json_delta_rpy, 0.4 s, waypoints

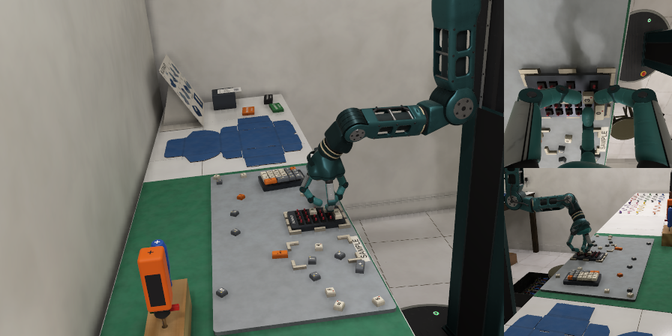R 368 -51 41, 0 -1 -100, -76 65 0, 22, tips 0 -20 136, 17 10 137, -16 9 136. Base. Camera 787 1029 663, -19 -90 -39, -96 25 -9

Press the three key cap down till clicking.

{"arm": {"position": {"x": 0.7, "y": 1.5, "z": 2.8}, "rotation": {"roll": 0.0, "pitch": 0.1, "yaw": 0.0}, "grip": 0.14, "thumb": {"thumb_x": 0.0, "thumb_y": 2.5, "thumb_z": -0.1}, "index": {"index_x": -2.4, "index_y": -1.5, "index_z": -0.5}, "middle": {"middle_x": 1.3, "middle_y": -0.9, "middle_z": 0.0}}}
